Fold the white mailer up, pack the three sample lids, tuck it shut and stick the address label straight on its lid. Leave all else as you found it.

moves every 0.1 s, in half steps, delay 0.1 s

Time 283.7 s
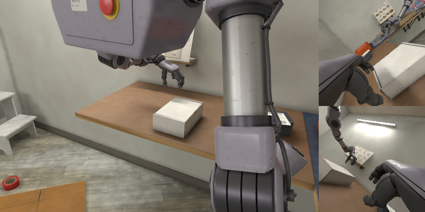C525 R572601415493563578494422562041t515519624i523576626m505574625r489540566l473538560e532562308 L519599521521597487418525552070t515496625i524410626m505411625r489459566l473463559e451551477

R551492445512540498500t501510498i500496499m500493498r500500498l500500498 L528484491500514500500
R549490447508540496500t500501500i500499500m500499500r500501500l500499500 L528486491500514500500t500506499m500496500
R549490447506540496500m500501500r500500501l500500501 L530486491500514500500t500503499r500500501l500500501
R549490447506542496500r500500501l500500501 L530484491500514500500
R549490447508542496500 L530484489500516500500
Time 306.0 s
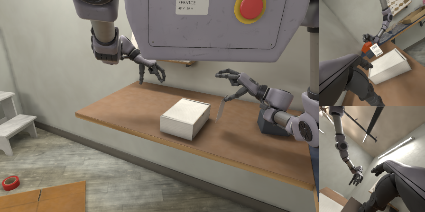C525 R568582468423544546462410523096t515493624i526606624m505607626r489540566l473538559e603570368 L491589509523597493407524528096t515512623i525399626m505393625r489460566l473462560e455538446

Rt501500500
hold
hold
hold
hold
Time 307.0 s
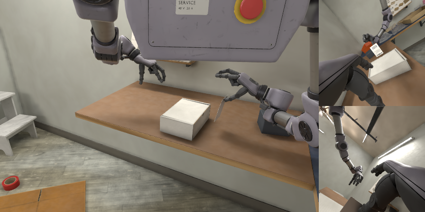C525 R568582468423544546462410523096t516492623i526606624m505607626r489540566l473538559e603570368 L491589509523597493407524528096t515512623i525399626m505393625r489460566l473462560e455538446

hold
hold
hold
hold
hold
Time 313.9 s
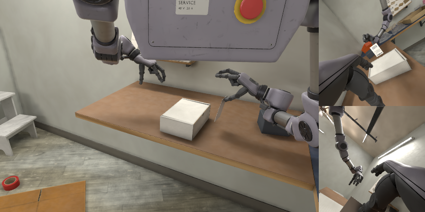C525 R568582468423544546462410523096t516492624i526606624m505607626r489540566l473538559e603570368 L491589509523597493407524528096t515512623i526397625m505393625r489460566l473462560e455538446

hold
Rt499500500
hold
hold
hold
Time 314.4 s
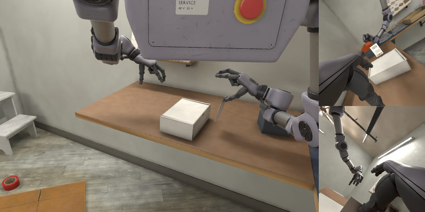C525 R568582468423544546462410523096t516492624i526606624m505607626r489540566l473538559e603570368 L491589509523597493407524528096t515512623i526397625m505393625r489460566l473462560e455538446

hold
hold
hold
hold
hold
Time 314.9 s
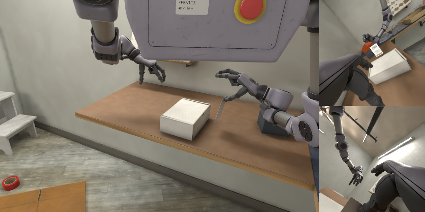C525 R568582468423544546462410523096t515492624i526606624m505607626r489540566l473538559e603570368 L491589509523597493407524528096t515512623i526397625m505393625r489460566l473462560e455538446

hold
hold
Rt501500500
hold
hold
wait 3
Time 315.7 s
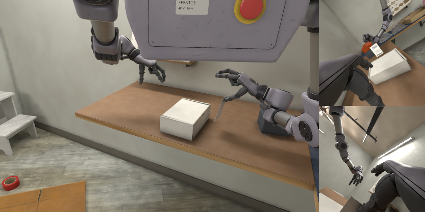C525 R568582468423544546462410523096t516492624i526606624m505607626r489540566l473538559e603570368 L491589509523597493407524528096t515512623i526396625m505393625r489460566l473462560e455538446

hold
Rt499500500
hold
hold
hold
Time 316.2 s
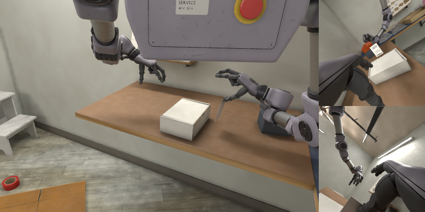C525 R568582468423544546462410523096t516492624i526606624m505607626r489540566l473538559e603570368 L491589509523597493407524528096t515512623i526396625m505393625r489460566l473462560e455538446

hold
hold
hold
hold
hold
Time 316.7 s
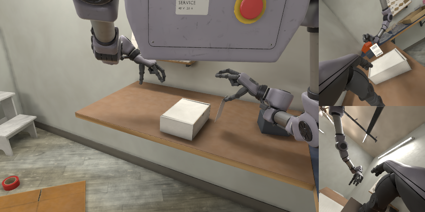C525 R568582468423544546462410523096t515492624i526606624m505607626r489540566l473538559e603570368 L491589509523597493407524528096t515512623i526396625m505393625r489460566l473462560e455538446

hold
hold
Rt501500500
hold
hold
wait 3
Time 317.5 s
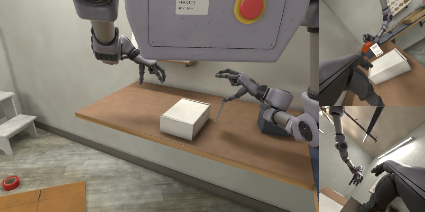C525 R568582468423544546462410523096t516492624i526606624m505607626r489540566l473538559e603570368 L491589509523597493407524528096t515512623i526396625m505393625r489460566l473462560e455538446

hold
Rt499500500
hold
hold
hold
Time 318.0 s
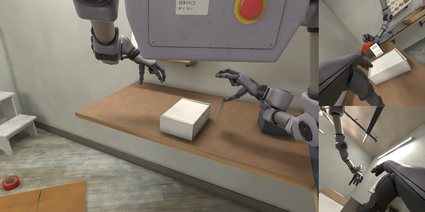C525 R568582468423544546462410523096t516492624i526606624m505607626r489540566l473538559e603570368 L491589509523597493407524528096t515512623i526396625m505393625r489460566l473462560e455538446

hold
hold
hold
hold
hold
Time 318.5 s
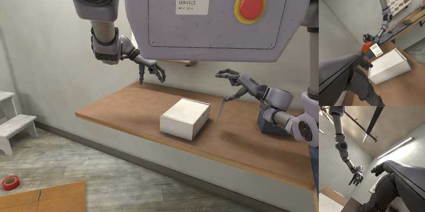C525 R568582468423544546462410523096t515492624i526606624m505607626r489540566l473538559e603570368 L491589509523597493407524528096t515512623i526396625m505393625r489460566l473462560e455538446

hold
hold
Rt501500500
hold
hold
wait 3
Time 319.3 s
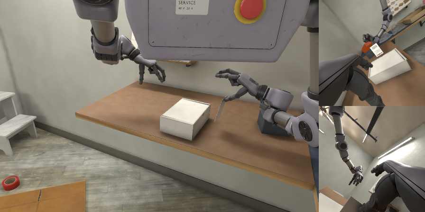C525 R568582468423544546462410523096t516492624i526606624m505607626r489540566l473538559e603570368 L491589509523597493407524528096t515512623i526396625m505393625r489460566l473462560e455538446

hold
Rt499500500
hold
hold
hold
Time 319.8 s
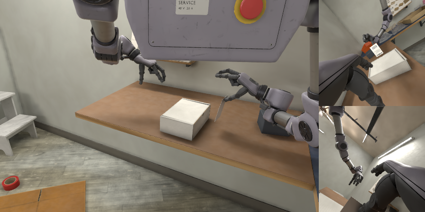C525 R568582468423544546462410523096t516492624i526606624m505607626r489540566l473538559e603570368 L491589509523597493407524528096t515512623i526396625m505393625r489460566l473462560e455538446

hold
hold
hold
hold
hold
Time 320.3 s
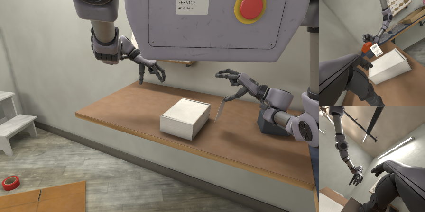C525 R568582468423544546462410523096t515492624i526606624m505607626r489540566l473538559e603570368 L491589509523597493407524528096t515512623i526396625m505393625r489460566l473462560e455538446

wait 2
R492476504t501500500 L506506498t500496501i500501500m500501500
R482452508 L510512496t500492501i500504500m500505500
R470444517500498500500 L512516494t500489501i499507500m500508500
R461458523 L512514494t500488501i499507499m500510500
R445476531500498500500 L512514494m500511500
